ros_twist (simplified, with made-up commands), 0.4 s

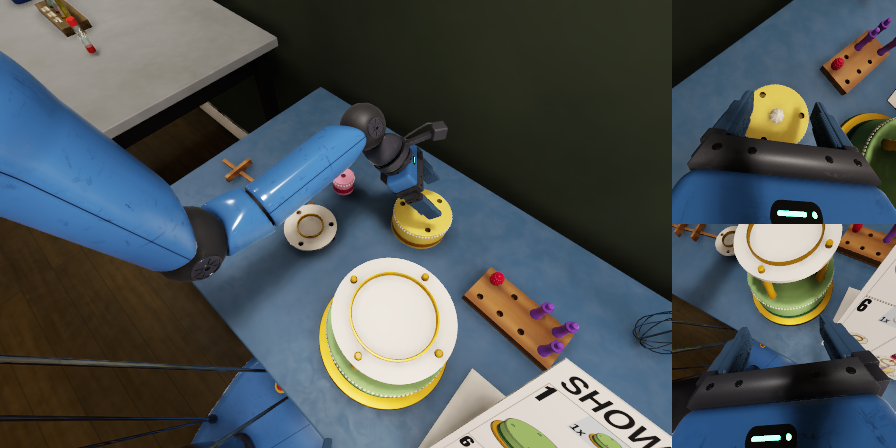R 228 -90 190, 42 57 -71, 81 -59 0, 94. L 572 221 133, 54 -39 -74, -58 -81 0, 80. Base. Camera 224 -34 669, 23 46 -86, 88 -48 -2

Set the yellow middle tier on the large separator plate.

right_twist: {linear: {x: 0.000, y: 0.000, z: 0.000}, angular: {x: 0.00, y: 0.00, z: 0.00}}
right_gripper: {position: 0.094}
left_twist: {linear: {x: 0.005, y: 0.013, z: -0.053}, angular: {x: 0.00, y: 0.00, z: -0.02}}
left_gripper: {position: 0.048}
cmd_vel: {linear: {x: 0.000, y: 0.000}, angular: {z: 0.000}}
